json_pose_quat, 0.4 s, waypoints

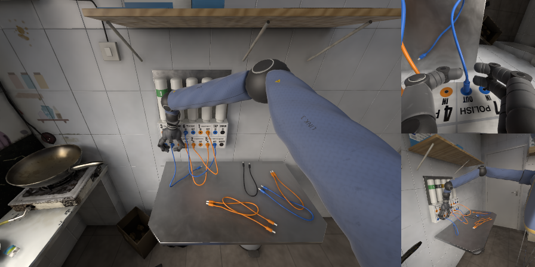R 863 292 201, 9 17 -98, -15 98 15, 21, tips 0 -22 159, 15 20 160, -15 21 160. Base. Head 7 31. Camera 148 11 773, 85 11 -52, 13 -99 0
{"arm": {"position": [0.863, 0.292, 0.201], "rotation": [0.053, -0.074, 0.993, 0.081], "gripper": 0.021, "thumb": [0.000, -0.022, 0.159], "index": [0.015, 0.020, 0.160], "middle": [-0.015, 0.021, 0.160]}, "base": [0.000, 0.000, 0.000], "head": [0.130, 0.537]}

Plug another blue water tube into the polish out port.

{"arm": {"gripper": 0.006, "thumb": [0.000, -0.015, 0.159], "index": [0.015, 0.013, 0.160], "middle": [-0.015, 0.012, 0.161]}, "head": [0.129, 0.538]}
